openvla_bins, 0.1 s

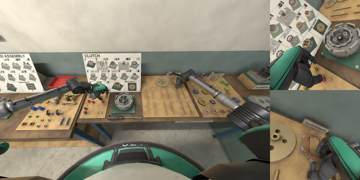R 356 -49 778, 1 63 77, 37 -72 59, 20, tips 17 23 107, 17 71 108, 6 44 75, -10 40 66, -21 39 59. L -214 44 625, 0 64 77, -56 64 -53, 20, tips 15 -22 125, 15 -71 126, 6 -44 75, -10 -40 66, -21 -39 60. Base. Head -3 51. Camera 595, 0 -62 -78

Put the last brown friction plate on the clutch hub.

128 131 131 128 128 128 51 128 128 128 128 128 128 128 128 128 128 128 128 128 128 128 128 128 128 128 128 128 54 128 128 128 128 128 128 128 128 128 128 128 128 128 128 128 128 128 128 128 128
